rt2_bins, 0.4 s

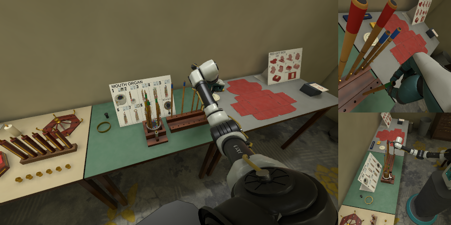R 496 -613 267, 0 0 -100, 17 -99 0, 0, tips 15 35 124, 16 56 125, 7 43 71, -10 40 63, -21 40 57. Base. Head -32 44. Camera 62 -49 762, 61 -38 -70, -53 -85 0

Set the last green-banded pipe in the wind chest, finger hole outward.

0 127 127 128 128 128 200 255 128 128 128 128 128 128 128 128 126 128 128 125 128 128 127 128 128 128 128 128
